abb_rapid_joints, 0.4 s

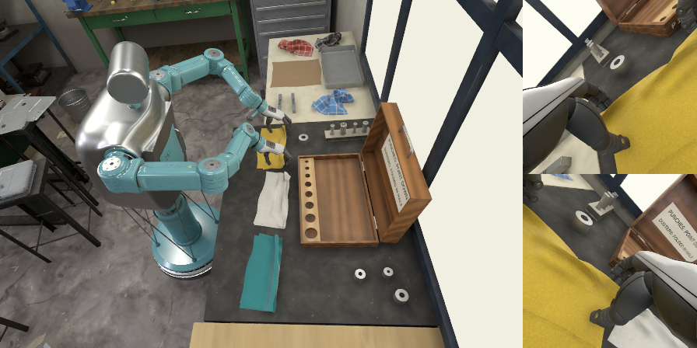R joints 95 2 -103 84 -137 75 -86, 571 54 18, 6 0 -100, 100 0 6, 62, tips 15 9 124, 21 85 125, 4 85 125. L joints 86 57 -93 111 37 -60 71, 569 258 18, 7 0 -100, -100 -1 -7, 61, tips 15 -9 125, 21 -85 125, 4 -85 125. Torso joints 221. Base. Camera 675 -815 1005, -13 63 -77, 99 6 -12
T_ROB_R: MoveAbsJ [95.2,2.2,-103.4,83.7,-137.2,74.6,-86.0], vmax, fine, tool0;
T_ROB_R: g_MoveTo 61.6;
T_ROB_R: Set_thumb [14.8,8.6,124.4];
T_ROB_R: Set_index [21.2,85.0,125.1];
T_ROB_R: Set_middle [4.0,85.4,125.0];
T_ROB_L: MoveAbsJ [86.3,57.2,-92.5,110.9,37.5,-59.5,70.7], vmax, fine, tool0;
T_ROB_L: g_MoveTo 61.2;
T_ROB_L: Set_thumb [14.8,-8.9,124.5];
T_ROB_L: Set_index [21.3,-85.1,125.4];
T_ROB_L: Set_middle [3.9,-85.1,125.3];
Set_torso [221.3];
Set_base [0.0,0.0,0.0];

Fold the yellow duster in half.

T_ROB_R: MoveAbsJ [94.8,2.0,-103.6,83.4,-137.5,74.4,-85.9], vmax, fine, tool0;
T_ROB_R: g_MoveTo 66.1;
T_ROB_R: Set_thumb [15.8,5.7,124.3];
T_ROB_R: Set_index [21.2,87.0,125.1];
T_ROB_R: Set_middle [4.0,87.4,125.0];
T_ROB_L: MoveAbsJ [85.9,57.1,-92.5,110.4,37.1,-59.0,70.6], vmax, fine, tool0;
T_ROB_L: g_MoveTo 63.3;
T_ROB_L: Set_thumb [15.6,-7.3,124.4];
T_ROB_L: Set_index [21.2,-85.3,125.4];
T_ROB_L: Set_middle [4.0,-85.3,125.4];
Set_base [0.1,0.0,0.0];
